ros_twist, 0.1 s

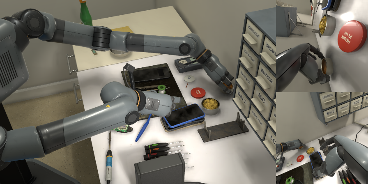R 605 255 172, -20 74 -64, 98 17 -11, 41, tips 17 7 123, 27 85 125, 6 44 75, -13 40 66. L 711 578 25, 49 42 -76, -72 69 -8, 34, tips 16 -11 124, 26 -77 125, 6 -45 63, -13 -42 57. Camera 997 -496 947, -41 63 -66, 86 50 -6

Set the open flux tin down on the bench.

right_twist: {linear: {x: 0.000, y: 0.000, z: 0.000}, angular: {x: 0.00, y: 0.00, z: 0.00}}
right_gripper: {position: 0.041}
right_thumb: {thumb_x: 0.000, thumb_y: 0.000, thumb_z: 0.000}
right_index: {index_x: 0.000, index_y: 0.000, index_z: 0.000}
right_middle: {middle_x: 0.000, middle_y: 0.000, middle_z: 0.000}
right_ring: {ring_x: 0.000, ring_y: 0.000, ring_z: 0.000}
left_twist: {linear: {x: 0.001, y: -0.004, z: 0.100}, angular: {x: 0.00, y: 0.01, z: 0.04}}
left_gripper: {position: 0.042}
left_thumb: {thumb_x: 0.005, thumb_y: 0.025, thumb_z: 0.000}
left_index: {index_x: 0.006, index_y: -0.041, index_z: 0.000}
left_middle: {middle_x: 0.000, middle_y: 0.005, middle_z: 0.030}
left_ring: {ring_x: -0.002, ring_y: 0.002, ring_z: 0.023}
